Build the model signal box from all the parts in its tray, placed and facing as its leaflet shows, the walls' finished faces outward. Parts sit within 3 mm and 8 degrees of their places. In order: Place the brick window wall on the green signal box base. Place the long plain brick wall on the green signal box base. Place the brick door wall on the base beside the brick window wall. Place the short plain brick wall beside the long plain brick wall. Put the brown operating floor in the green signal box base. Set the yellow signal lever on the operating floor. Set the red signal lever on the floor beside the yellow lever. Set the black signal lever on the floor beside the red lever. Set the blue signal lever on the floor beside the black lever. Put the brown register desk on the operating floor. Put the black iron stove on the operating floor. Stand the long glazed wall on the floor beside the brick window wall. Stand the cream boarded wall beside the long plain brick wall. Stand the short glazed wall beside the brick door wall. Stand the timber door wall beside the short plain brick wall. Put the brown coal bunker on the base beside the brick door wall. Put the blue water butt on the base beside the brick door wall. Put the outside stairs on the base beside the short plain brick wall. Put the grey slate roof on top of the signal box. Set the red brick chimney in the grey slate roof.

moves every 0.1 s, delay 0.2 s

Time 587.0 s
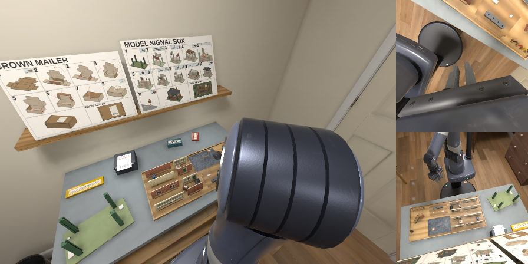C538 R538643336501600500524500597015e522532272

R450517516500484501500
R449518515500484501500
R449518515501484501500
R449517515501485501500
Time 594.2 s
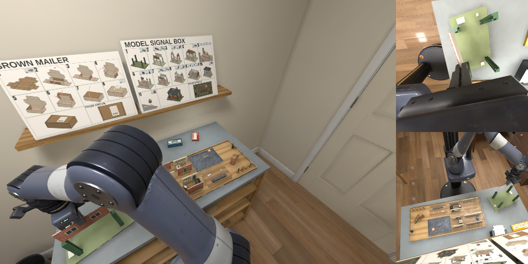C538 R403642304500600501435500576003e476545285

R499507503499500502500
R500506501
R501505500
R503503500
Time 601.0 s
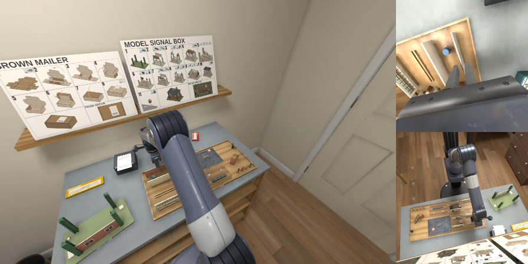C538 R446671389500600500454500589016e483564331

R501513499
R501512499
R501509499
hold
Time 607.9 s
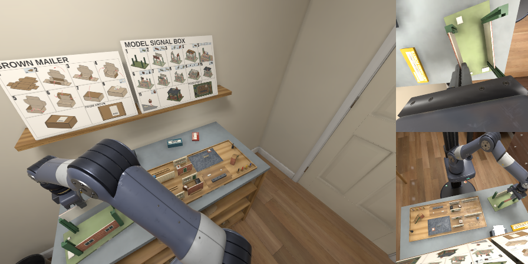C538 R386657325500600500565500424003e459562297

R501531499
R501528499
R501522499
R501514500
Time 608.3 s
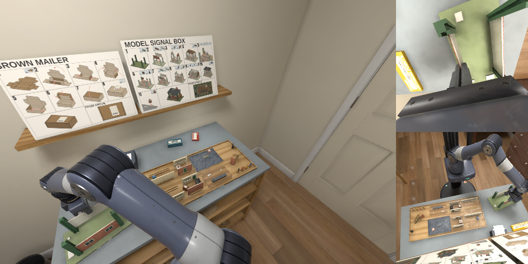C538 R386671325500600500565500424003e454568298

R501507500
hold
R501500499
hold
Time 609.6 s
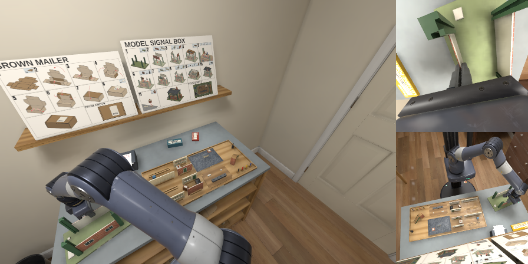C538 R386677325500600500565500424008e452571299

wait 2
R501492499
R501486499
R501483500
R502482500
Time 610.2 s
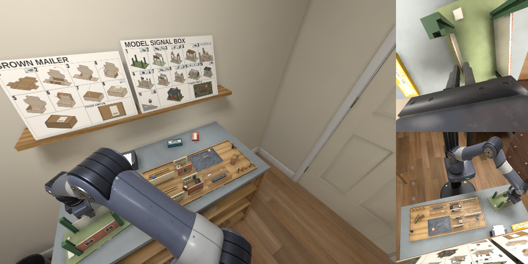C538 R386675325500600500565500424013e452571299

R502479500
R504474502
R510468506
R519465512500500500503
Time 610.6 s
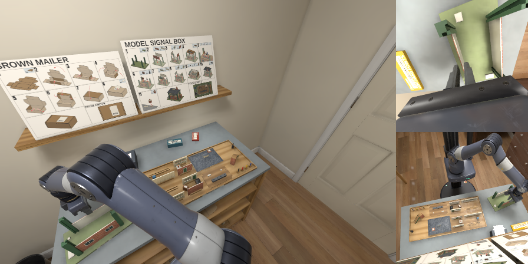C538 R386667325500600500565500424013e455567298

R530472519500501500500
R539484524500503500500
R543495528500503500500
R544503529500503500500
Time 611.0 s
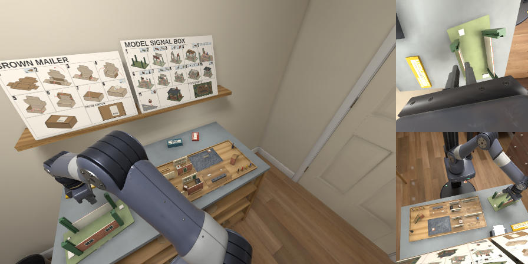C538 R396655331500600500564500423016e463559299

R546507529500503499500
R546507529500503499500
R546506530500503500500
R547506530500503500500
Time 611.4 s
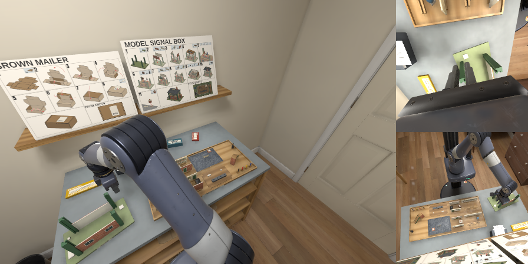C538 R415656343500600500560500420016e474552303

R547507530500504500500
R545507529501504499500
R545506530501503499500
R546506530500503500500
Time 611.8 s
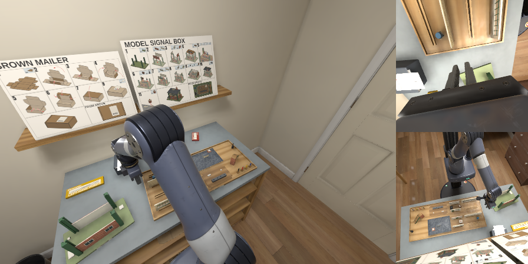C538 R435659356499600499556500417016e482549309

R546507530500504500500
R546507529500504499500
R545507529500503499500
R546507530501502500500
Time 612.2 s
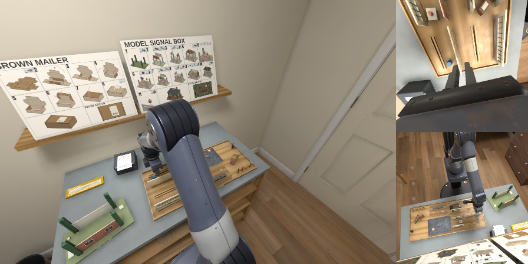C538 R454662369500600500551500414016e490549315

R545507530501502500500
R545507528500503500500
R537506524
R530507519501502499500
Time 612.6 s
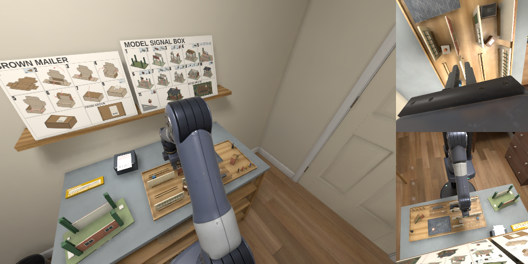C538 R474666382500600500548500412016e498551323

R518509511501501499500
R508511505
R502507501
R501503500
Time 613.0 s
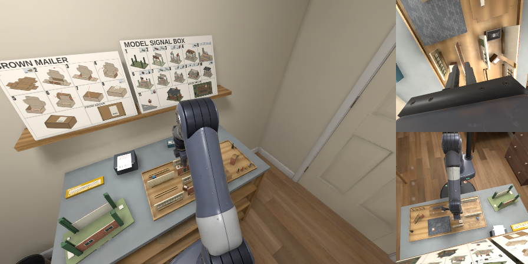C538 R485670389500600500546500411016e503554329

hold
hold
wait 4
R500500499
hold
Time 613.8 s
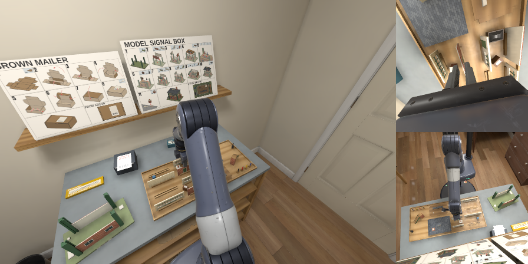C538 R485671389500600500546500411016e503555330

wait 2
R501502499
R501506499500500501500
R501512499
R501514500
R501513499
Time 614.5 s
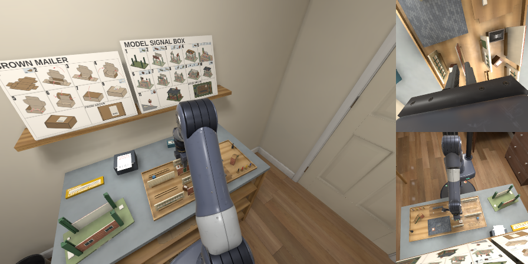C538 R485673389500600500546500411016e503555331

R500509499
R500504499
hold
hold
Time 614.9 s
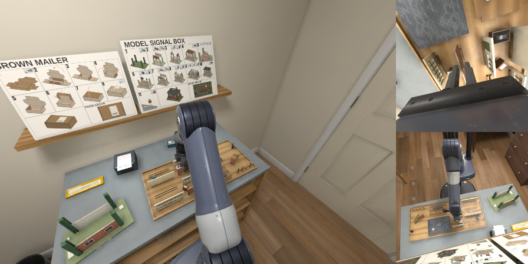C538 R485678389500600500546500411016e502558333

R501499499500500500484
hold
hold
R500500500
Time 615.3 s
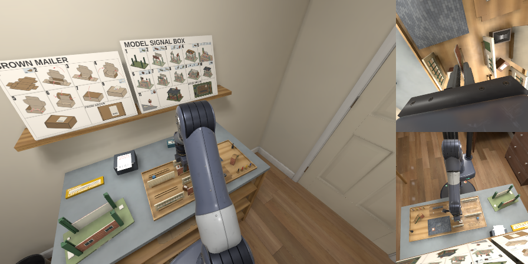C538 R485678389500600500546500411006e502558334

hold
hold
hold
R501493499
R501486499
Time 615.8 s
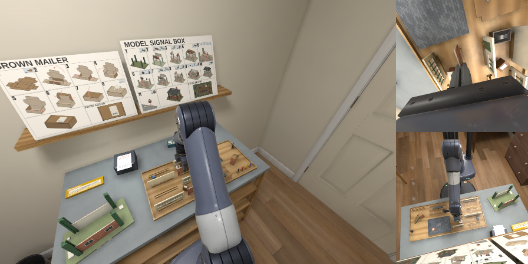C538 R485678389500600500546500411003e502558334

R501483499
R500483499
R498479498
R495474495
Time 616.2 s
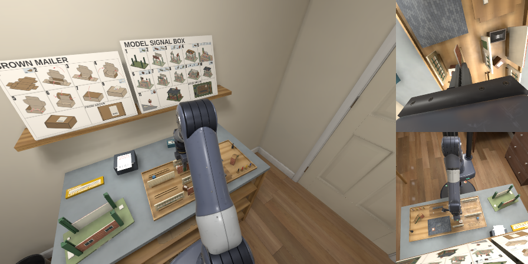C538 R485673389500600500546500411003e503556331

R490476491
R487480488500498500500
R488488489500489500500
R489493490500480500500
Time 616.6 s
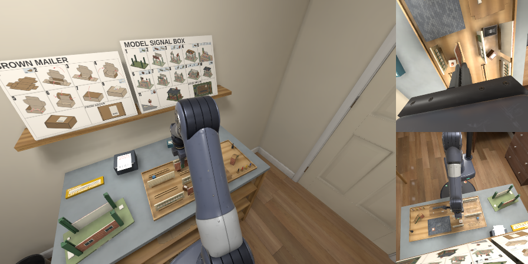C538 R482663387500600500546500411003e503551326

R486495487500475500500
R480494482500472500500
R473494476500467500500
R468493472499461500500
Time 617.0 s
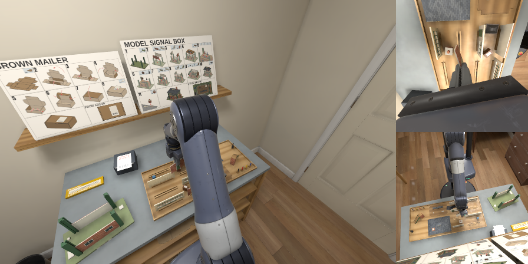C538 R475660381500600501571500430003e501549321

R466493471499457500500
R468493473500457501500
R469493473500456501500
R471493475500457500500
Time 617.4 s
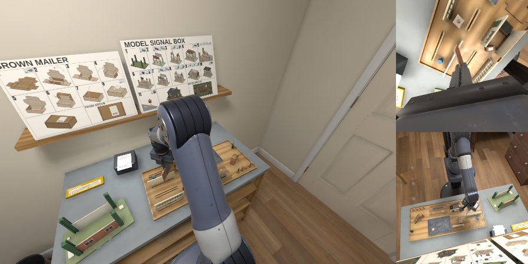C538 R462658370500600500598500481003e497546315

R472493476499457500500
R472494476499456500500
R473494477500457500500
R473494477500456500500
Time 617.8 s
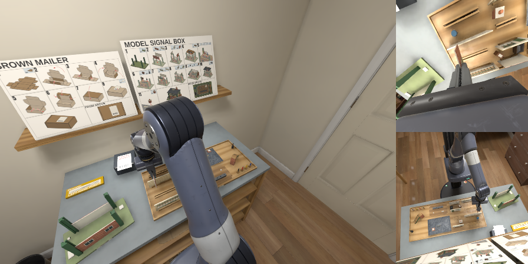C538 R448655359500600500589500545003e492545309

R474494477500457500500
R474494477499456501500
R475494478499457501500
R474494477500456500500
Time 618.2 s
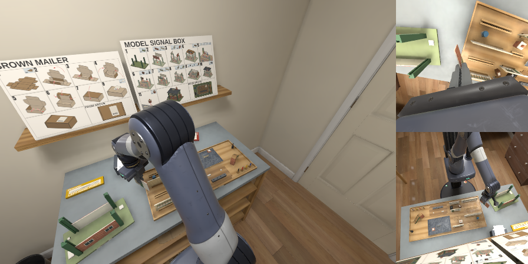C538 R436653349500600501543499590003e488544304

R474494477500457500500
R474494477500456500500
R474494477500456500500
R473494477500457500500
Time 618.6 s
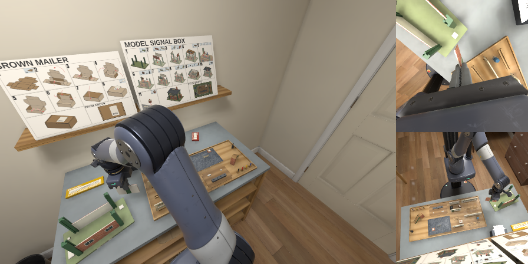C538 R424650340500600500479500598003e484545300

R473494477499457500500
R472493476499456500500
R471493475499456501500
R470493475500456501500
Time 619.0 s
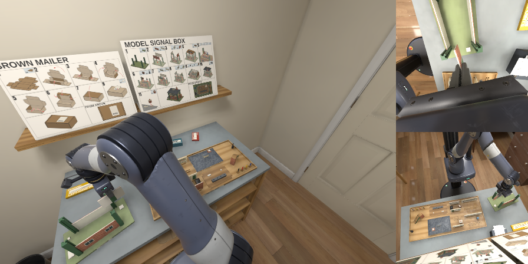C538 R412648330500600500424500565003e478547296

R469493474500456500500
R468493472500456500500
R467493471499457500500
R465492470499458501500
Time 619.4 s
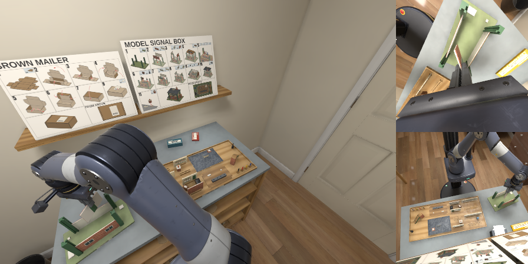C538 R399645319501600500400501504003e471550292

R468492472500464501500
R473494477500472501500
R481497484500480500500
R489500490500487500500
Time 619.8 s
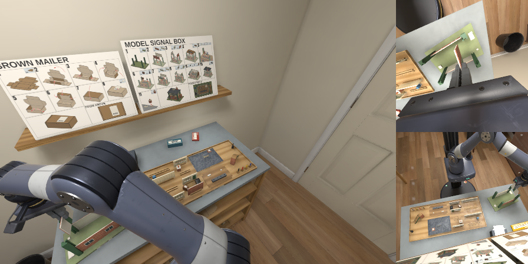C538 R384642307500600500414500449003e463556288

R495504494
R498508497499498500500
R499507499
R500503500500500501500
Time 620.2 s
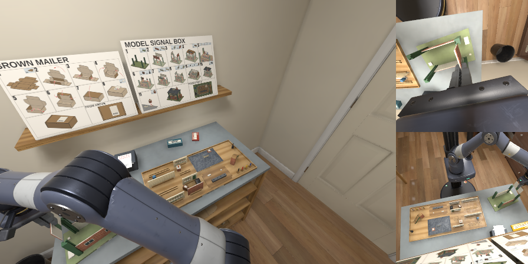C538 R379643303500600500423500436003e459559286

hold
hold
hold
hold
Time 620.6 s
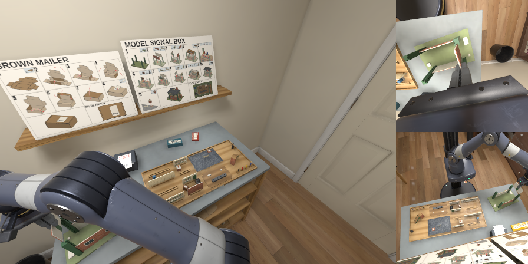C538 R379645302500600500424500435003e458560286

hold
R502499500
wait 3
R501499501498500498500
R501499501496500497500
R501500501496500497500
R501501500497500497500
R501502500498500498500
